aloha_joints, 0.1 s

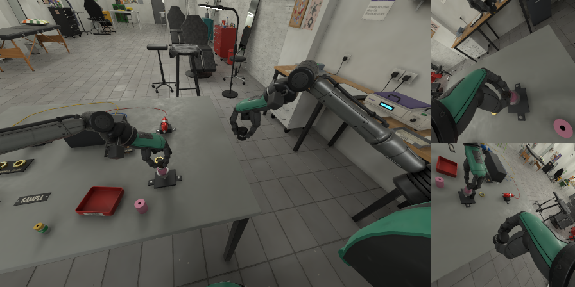R joints 42 66 -19 118 78 -77 2, 480 -254 996, 0 -1 -100, 82 58 0, 23, tips 16 27 124, 24 65 126, 7 66 125, -10 43 56, -22 42 51. L joints 98 35 -102 89 110 -45 -32, 527 19 884, -1 0 -100, -24 97 0, 13, tips 15 -32 125, 24 -60 126, 7 -60 126, -10 -40 66, -21 -39 59. Torso joints 234. Base. Head -20 34. Camera 143 -30 1292, 69 -28 -67, -33 -94 5
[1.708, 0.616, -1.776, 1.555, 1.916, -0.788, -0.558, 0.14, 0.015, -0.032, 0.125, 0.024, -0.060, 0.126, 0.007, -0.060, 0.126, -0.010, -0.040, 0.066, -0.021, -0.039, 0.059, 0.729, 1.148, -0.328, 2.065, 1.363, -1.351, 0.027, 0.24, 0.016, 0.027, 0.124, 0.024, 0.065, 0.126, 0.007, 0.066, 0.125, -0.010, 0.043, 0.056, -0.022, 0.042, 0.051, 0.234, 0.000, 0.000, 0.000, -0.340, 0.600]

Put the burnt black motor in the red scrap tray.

[1.709, 0.619, -1.773, 1.556, 1.918, -0.792, -0.560, 0.00, 0.016, -0.041, 0.122, 0.023, -0.055, 0.124, 0.006, -0.054, 0.124, -0.010, -0.040, 0.063, -0.021, -0.039, 0.056, 0.730, 1.148, -0.328, 2.066, 1.363, -1.352, 0.027, 0.08, 0.016, 0.041, 0.120, 0.023, 0.060, 0.124, 0.006, 0.058, 0.122, -0.010, 0.043, 0.056, -0.022, 0.042, 0.051, 0.234, 0.000, 0.000, 0.000, -0.341, 0.600]
